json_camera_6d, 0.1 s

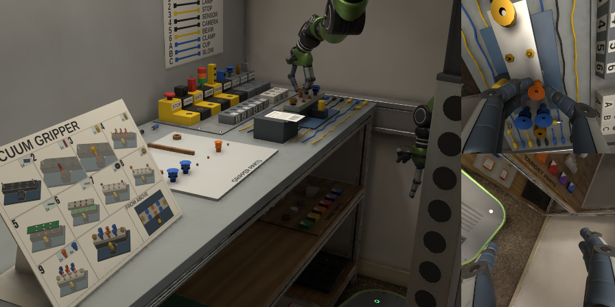R 606 78 1852, -15 64 75, -3 -76 65, 126, tips 0 -75 146, 12 74 147, -12 74 147. L 258 -240 1989, 1 95 32, -67 -23 70, 16, tips 0 17 146, 12 -17 147, -12 -15 146. Base. Camera 1440, 1 -94 -35
{"right": {"position": [0.606, 0.078, 1.852], "rotation": [-0.988, -0.071, -0.135, -0.034, -0.763, 0.645], "gripper": 0.126, "thumb": [0.000, -0.075, 0.146], "index": [0.012, 0.074, 0.147], "middle": [-0.012, 0.074, 0.147]}, "left": {"position": [0.258, -0.240, 1.989], "rotation": [-0.739, 0.225, -0.635, -0.673, -0.227, 0.704], "gripper": 0.016, "thumb": [0.000, 0.017, 0.146], "index": [0.012, -0.017, 0.147], "middle": [-0.012, -0.015, 0.146]}, "base": [0.000, 0.000, 0.000]}

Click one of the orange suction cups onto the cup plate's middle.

{"right": {"position": [0.606, 0.078, 1.852], "rotation": [-0.988, -0.071, -0.135, -0.034, -0.764, 0.645], "gripper": 0.126, "thumb": [0.000, -0.075, 0.146], "index": [0.012, 0.074, 0.147], "middle": [-0.012, 0.074, 0.147]}, "left": {"position": [0.258, -0.247, 1.986], "rotation": [-0.739, 0.225, -0.635, -0.673, -0.227, 0.704], "gripper": 0.021, "thumb": [0.000, 0.020, 0.146], "index": [0.012, -0.019, 0.147], "middle": [-0.012, -0.017, 0.146]}, "base": [0.000, 0.000, 0.000]}
